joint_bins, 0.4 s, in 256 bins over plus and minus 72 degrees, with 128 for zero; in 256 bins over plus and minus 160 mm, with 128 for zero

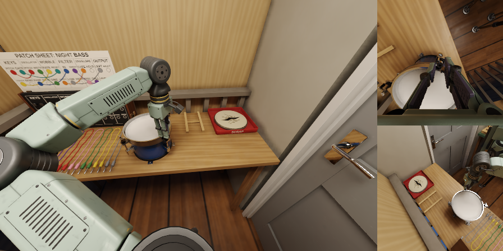R joints -53 107 68 110 66 104 64, 646 -38 181, 0 0 -100, -80 60 0, 20. Torso joints 612. Head -16 39. Camera 239 -24 533, 75 -21 -63, -28 -96 0

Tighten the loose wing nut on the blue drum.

128 129 127 127 127 129 128 42 128 128 128
